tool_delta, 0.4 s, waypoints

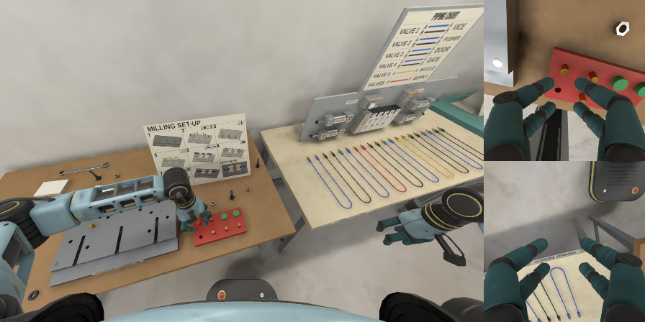R 449 507 140, 0 100 0, -100 0 0, 40, tips 19 -28 131, 19 28 131, -19 28 131, -19 -28 131. L -161 589 207, 7 99 -12, 86 0 51, 24, tips 19 20 131, 19 -20 131, -19 -19 131, -19 20 131. Base. Head 0 50. Camera 669, 0 76 65, 100 0 0

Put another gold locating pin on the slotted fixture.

R500500500500500500501t500500500i500500500m500500500r500500500 L503502538499500500501i500499500m500500500r500499499 B500500500 E500500
